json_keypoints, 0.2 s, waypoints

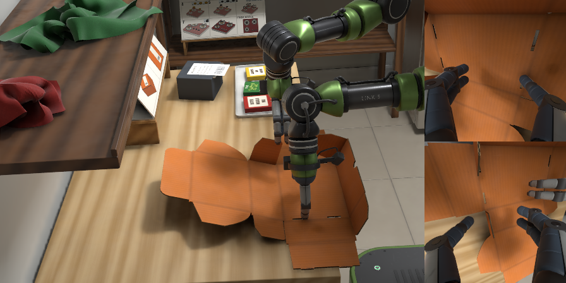R 449 65 93, 0 34 -94, 0 94 34, 75, tips 0 -47 145, 12 46 146, -12 46 146. L 416 236 36, 0 -33 -94, 0 94 -33, 89, tips 0 52 145, 12 -53 146, -12 -55 147. Base. Camera 525 1422 912, 6 -85 -52, -100 -2 -8
{"right": {"points": [449.2, 24.5, 205.4, 448.8, 20.6, 76.3, 449.0, 110.2, 108.8], "thumb": [0.0, -46.8, 145.2], "index": [11.5, 45.5, 146.5], "middle": [-11.5, 45.5, 146.5]}, "left": {"points": [416.7, 275.7, 149.6, 416.2, 287.6, 18.3, 416.1, 184.6, 54.3], "thumb": [0.0, 52.1, 145.5], "index": [11.5, -53.3, 146.3], "middle": [-11.5, -55.0, 147.1]}, "base": [0.0, 0.0, 0.000]}

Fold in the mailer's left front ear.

{"right": {"points": [425.5, 56.1, 172.8, 427.1, 17.0, 48.8, 425.9, 116.6, 57.7], "thumb": [0.0, -49.0, 145.1], "index": [11.5, 48.1, 146.4], "middle": [-11.5, 48.1, 146.4]}, "left": {"points": [412.2, 295.4, 139.0, 412.7, 290.5, 6.1, 413.0, 188.9, 59.4], "thumb": [0.0, 57.9, 146.0], "index": [11.5, -53.5, 146.2], "middle": [-11.5, -53.9, 147.2]}, "base": [-0.1, -0.1, 0.000]}
